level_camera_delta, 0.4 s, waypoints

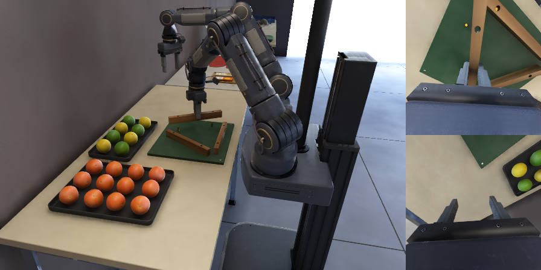R -148 398 1390, 0 100 0, -68 0 -73, 68. L -20 548 1190, 0 100 -1, 32 -1 -95, 17. Base. Camera 628, 0 48 88, 100 -1 0

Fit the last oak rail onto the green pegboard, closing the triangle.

R500500500500500500500 L499529524501502501483 B500500500
